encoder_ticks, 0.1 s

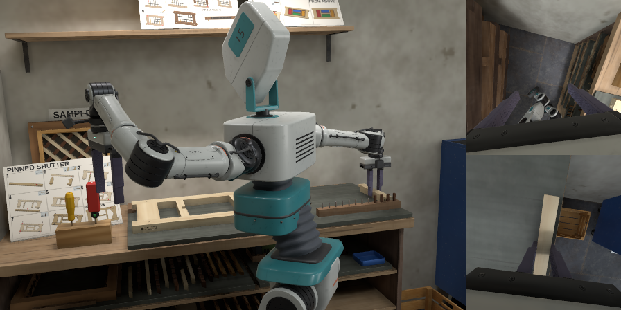R joints 104 139 -97 57 -100 86 -31, -135 -758 41, 0 0 -100, -77 -64 0, 32. L joints 146 81 -115 111 -71 116 -86, 330 419 306, 0 0 -100, 88 -47 0, 128. Torso joints 335. Base. Camera -506 1307 620, 46 -87 -19, -89 -46 -4
3232,3632,945,2701,910,3028,1699,32,3715,2975,738,3307,1243,3363,1065,128,335,0,0,2048

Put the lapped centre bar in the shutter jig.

3218,3652,982,2772,903,3065,1719,22,3715,2975,738,3307,1242,3363,1064,128,335,0,0,2048
